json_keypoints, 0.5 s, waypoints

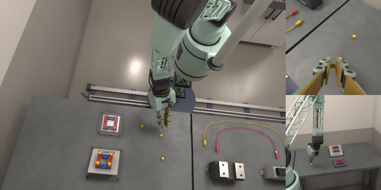R 213 528 87, -27 41 -87, 85 53 -1, 15. Base. Camera 443 903 1226, -7 -43 -90, -99 -8 12
{"arm": {"points": [245.6, 478.7, 191.4, 198.7, 519.1, 87.2, 228.0, 537.4, 86.8]}, "base": [0.0, 0.0, 0.000]}

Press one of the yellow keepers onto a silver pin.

{"arm": {"points": [399.9, 493.4, 197.5, 390.5, 551.5, 92.4, 410.8, 551.3, 92.4]}}
